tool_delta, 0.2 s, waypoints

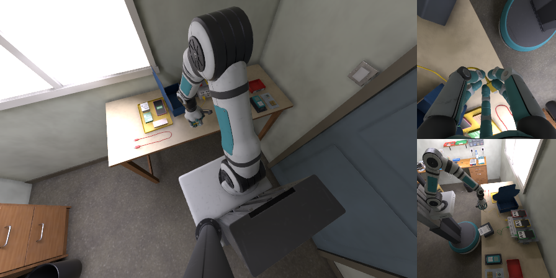R -70 728 499, 13 99 6, -88 14 -45, 20, tips 0 -17 147, 17 -5 147, 12 14 147, -12 14 147, -17 -5 147. Base. Camera 1692, 0 89 46, 100 0 0

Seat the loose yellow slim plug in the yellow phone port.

R499496501500500500486t500499500i501499500m484499495r516497493l500500500 B529404499
